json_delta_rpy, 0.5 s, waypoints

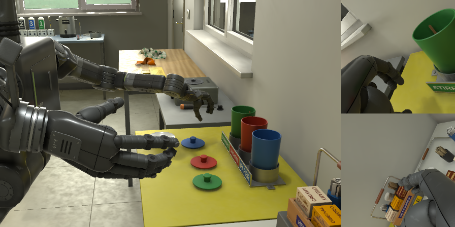R 384 -469 461, 64 76 -8, 70 -63 -34, 96, tips 15 -12 123, 21 106 124, 4 106 125, -13 107 122, -28 104 102. L 549 456 137, 23 22 -95, -67 -67 -32, 42, tips 15 -18 124, 23 -75 125, 6 -75 125, -10 -40 66, -21 -39 60. Base. Camera 433 -979 662, -2 94 -34, 100 1 0

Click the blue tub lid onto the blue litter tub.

{"right": {"position": {"x": -0.7, "y": 0.2, "z": 0.4}}, "left": {"position": {"x": -47.6, "y": -0.4, "z": -75.8}, "rotation": {"roll": -28.2, "pitch": -13.9, "yaw": 17.3}, "grip": 0.44, "thumb": {"thumb_x": -0.7, "thumb_y": 0.3, "thumb_z": 0.2}, "index": {"index_x": 0.0, "index_y": 0.1, "index_z": 0.0}, "middle": {"middle_x": 0.0, "middle_y": 0.1, "middle_z": 0.0}, "ring": {"ring_x": 0.0, "ring_y": -0.1, "ring_z": 0.3}, "little": {"little_x": 0.3, "little_y": 0.3, "little_z": -0.6}}, "base": {"forward": 0.0, "left": 0.1, "turn_left": 0.0}}
